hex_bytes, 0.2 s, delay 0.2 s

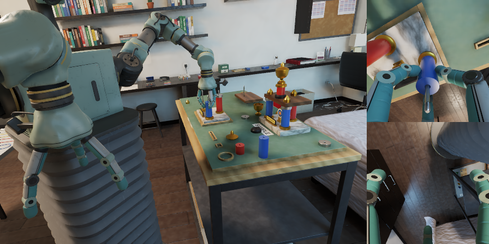R -214 230 330, 0 100 0, 64 0 77, 142, tips 0 -82 147, 71 41 147, -71 41 147. L 97 346 1076, 0 100 0, 20 0 -98, 28, tips 0 22 146, 19 -11 146, -19 -11 146. Base. Camera 463, -4 37 93, 99 10 0

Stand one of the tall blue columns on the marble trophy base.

8017FC800800800800000800800800800800800800800800800800800800800800E7E80082781483C7E38217C87E4826800800800
